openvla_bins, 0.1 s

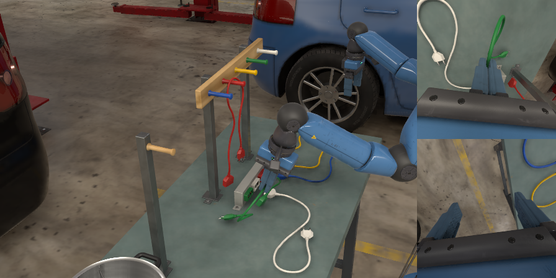R 562 -200 1943, 6 87 49, -55 44 -71, 94. L 155 126 1341, -22 80 56, -86 -43 27, 5. Base. Camera 980, -6 -87 -49

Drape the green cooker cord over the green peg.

128 128 128 128 128 128 255 130 109 128 132 124 135 0 128 128 128
